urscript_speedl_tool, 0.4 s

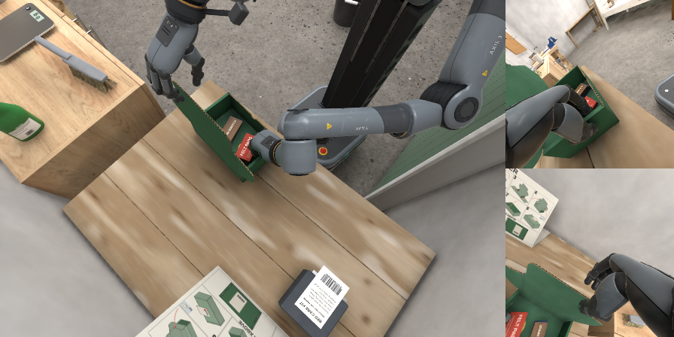R -143 434 332, 3 100 2, -76 4 -65, 30, tips 17 24 123, 26 70 125, 6 70 124, -15 70 121. L 31 694 296, 0 100 0, 64 0 -77, 4, tips 17 -38 123, 25 -58 124, 6 -58 124, -14 -58 120. Base. Camera 754, -2 94 34, 100 2 0

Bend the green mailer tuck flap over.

speedl(in_tool([0.006, 0.007, 0.069, -0.01, 0.00, -0.08]), a=5) # right
rq_move(176) # right
set_thumb([0.000, 0.000, 0.000]) # right
set_index([0.000, 0.000, 0.000]) # right
set_middle([0.000, 0.000, 0.000]) # right
set_ring([0.000, 0.000, 0.000]) # right
speedl(in_tool([0.000, 0.000, 0.000, 0.00, 0.00, 0.00]), a=5) # left
rq_move(255) # left
set_thumb([0.000, 0.000, 0.000]) # left
set_index([0.000, 0.000, 0.000]) # left
set_middle([0.000, 0.000, 0.000]) # left
set_ring([0.000, 0.000, 0.000]) # left
set_base([0.000, 0.000, 0.000])
